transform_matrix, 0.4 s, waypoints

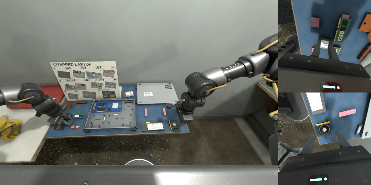R 375 -231 88, 0 0 -100, 100 5 0, 68. L 389 467 25, 0 0 -100, 100 -6 0, 25. Base. Head 0 50. Camera 128 1 640, 64 0 -77, 0 -100 0
right matrix: -0.048 0.999 0.004 0.375 0.999 0.048 -0.001 -0.231 -0.001 0.004 -1.000 0.088; gripper: 0.068
left matrix: 0.061 0.998 -0.001 0.389 0.998 -0.061 -0.002 0.467 -0.002 -0.001 -1.000 0.025; gripper: 0.025
base: 0.000 0.000 0.000
head: 0.002 0.877

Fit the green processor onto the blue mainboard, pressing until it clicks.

right matrix: -0.048 0.999 0.005 0.374 0.999 0.048 0.000 -0.231 -0.001 0.005 -1.000 0.088
left matrix: 0.287 0.958 0.003 0.409 0.958 -0.287 -0.004 0.422 -0.003 0.005 -1.000 0.071; gripper: 0.013
head: 0.002 0.876
